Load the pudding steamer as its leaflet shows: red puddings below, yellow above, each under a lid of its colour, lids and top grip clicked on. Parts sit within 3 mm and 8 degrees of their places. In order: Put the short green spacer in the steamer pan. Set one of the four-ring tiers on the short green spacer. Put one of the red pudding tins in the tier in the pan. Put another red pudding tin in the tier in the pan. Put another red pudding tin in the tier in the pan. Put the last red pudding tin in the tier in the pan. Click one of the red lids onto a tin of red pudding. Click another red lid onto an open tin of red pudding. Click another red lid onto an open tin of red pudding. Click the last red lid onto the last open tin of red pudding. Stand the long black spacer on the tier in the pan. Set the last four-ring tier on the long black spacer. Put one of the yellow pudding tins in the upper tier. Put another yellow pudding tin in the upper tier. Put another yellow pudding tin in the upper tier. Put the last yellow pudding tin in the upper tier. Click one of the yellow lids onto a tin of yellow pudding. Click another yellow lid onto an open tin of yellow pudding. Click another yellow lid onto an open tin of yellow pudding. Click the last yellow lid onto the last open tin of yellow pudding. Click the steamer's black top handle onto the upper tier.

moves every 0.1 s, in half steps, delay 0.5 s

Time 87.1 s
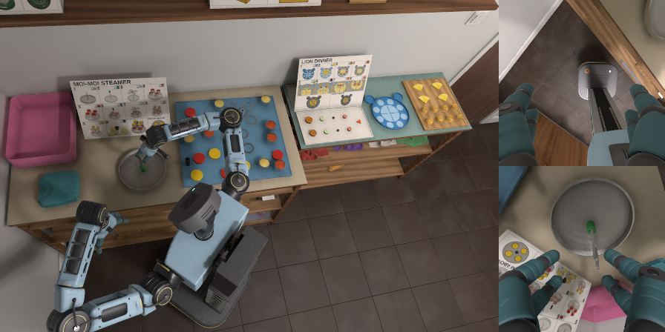C564 R440850432471594516450500413052t519466631i519534631m481534631r481466631e530808450 L422815329500600500554500584112t519566631i519434631m481434631r481566631e417779255

R645540561499498496500
R646540558e626522410
R647540557499498496500e608524404
R647538554
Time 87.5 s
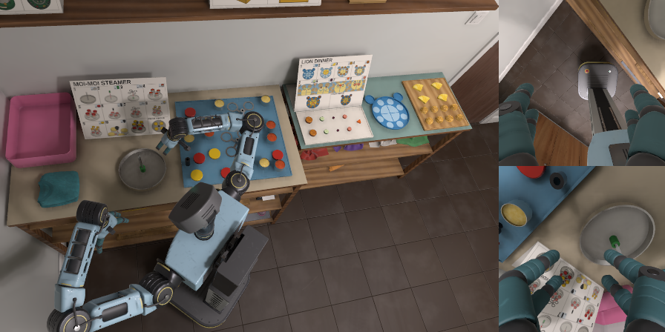C564 R463855444471595516452500412052t519466631i519534631m481534631r481466631e557814446 L422815329500600500554500584112t519566631i519434631m481434631r481566631e417779255

R647538554
R648540551499500496500
R649538550e552512409
R649538547499498496500e540512420
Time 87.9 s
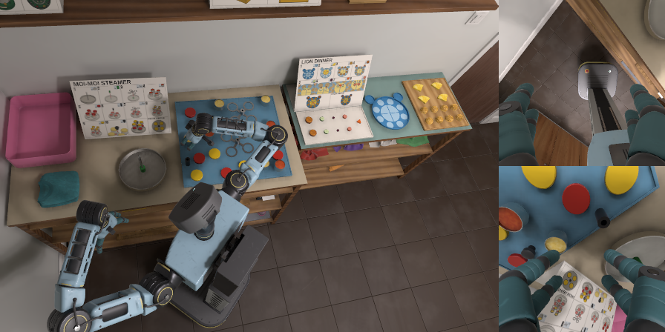C564 R488862454472595515453500412052t519466631i519534631m481534631r481466631e580818431 L422815329500600500554500584112t519566631i519434631m481434631r481566631e417779255

R651538546e530516427
R641536540
R622530533500500497500
R586522522
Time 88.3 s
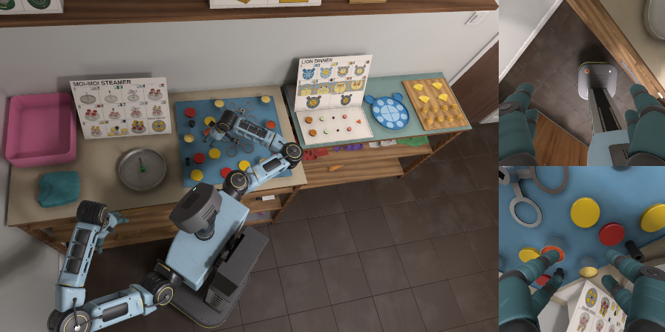C564 R513868464473595514454500411052t519466631i519534631m481534631r481466631e593820414 L422815329500600500554500584112t519566631i519434631m481434631r481566631e417779255

R549512511
R518504503500500497500
hold
hold
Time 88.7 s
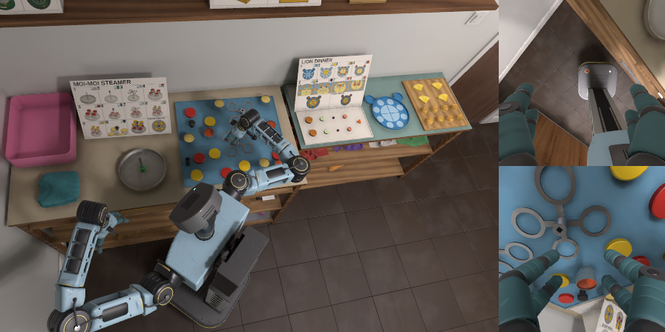C564 R537875472474596513455499411052t519466631i519534631m481534631r481466631e597822403 L422815329500600500554500584112t519566631i519434631m481434631r481566631e417779255

hold
hold
hold
R499498498
